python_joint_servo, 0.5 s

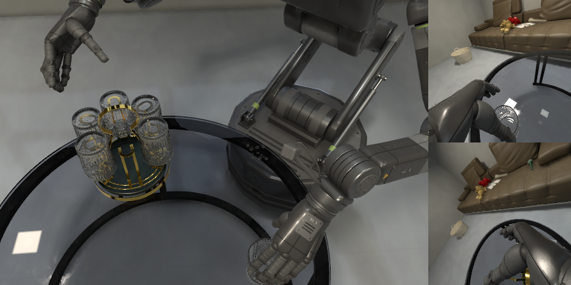R joints 57 42 -19 106 55 -61 94, 663 -200 374, 35 87 -36, 83 -46 -32, 95, tips 15 -8 124, 21 102 125, 4 102 125, -12 103 122, -27 98 106. L joints 43 39 -23 100 36 -63 47, 625 250 155, 11 -37 -92, -97 -24 -2, 96, tips 15 9 124, 21 -102 125, 4 -103 125, -13 -103 122, -28 -102 103. Torso joints 91. Camera 931 373 835, -49 -42 -76, -65 76 0
right.servo_j([0.986, 0.739, -0.336, 1.851, 0.962, -1.073, 1.647])
right.gripper.move(0.095)
right.move_thumb(0.015, -0.008, 0.124)
right.move_index(0.021, 0.102, 0.125)
right.move_middle(0.004, 0.102, 0.125)
right.move_ring(-0.012, 0.103, 0.122)
right.move_little(-0.027, 0.098, 0.106)
left.servo_j([0.742, 0.675, -0.398, 1.738, 0.631, -1.094, 0.818])
left.gripper.move(0.096)
left.move_thumb(0.015, 0.009, 0.124)
left.move_index(0.021, -0.102, 0.125)
left.move_middle(0.004, -0.103, 0.125)
left.move_ring(-0.013, -0.103, 0.122)
left.move_little(-0.028, -0.102, 0.103)
torso.move(0.091)

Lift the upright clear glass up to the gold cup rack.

right.servo_j([0.990, 0.747, -0.339, 1.824, 1.051, -1.046, 1.589])
right.move_thumb(0.015, -0.009, 0.124)
right.move_index(0.022, 0.102, 0.125)
right.move_ring(-0.012, 0.102, 0.122)
right.move_little(-0.028, 0.101, 0.104)
left.servo_j([0.738, 0.674, -0.426, 1.729, 0.607, -1.104, 0.799])
left.move_thumb(0.015, 0.010, 0.124)
left.move_index(0.021, -0.103, 0.125)
